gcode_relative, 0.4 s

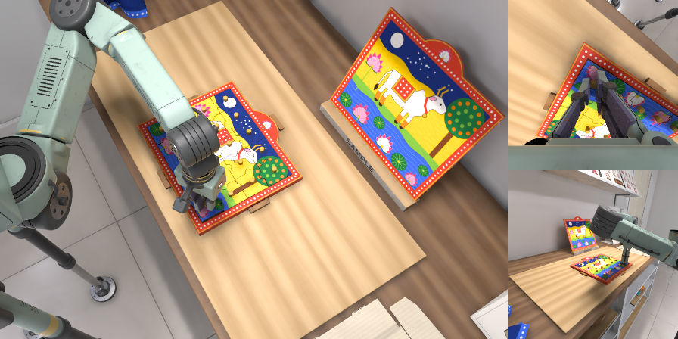R 517 -108 876, 0 0 -100, -55 84 0, 9. Base. Camera 406 -505 1764, 24 41 -88, 87 -50 0

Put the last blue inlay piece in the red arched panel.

G91 G1 X0.3 Y0.2 Z-9.0 A0.0 B0.0 C0.0 S0.1
